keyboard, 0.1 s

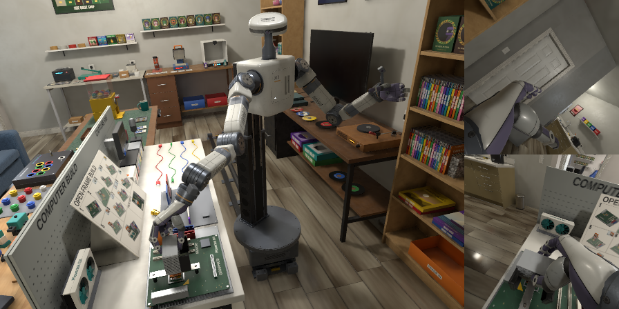R -232 608 659, 6 91 -42, -98 -3 -20, 38, tips 15 20 124, 24 73 125, 7 73 125, -10 43 56, -22 41 51. L 588 310 1144, -73 -17 -66, -68 19 70, 96, tips 15 12 123, 21 -106 124, 4 -106 125, -13 -107 122, -28 -104 102. Base. Camera 740, -3 43 90, 100 8 0

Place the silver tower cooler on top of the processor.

R> f2 x15
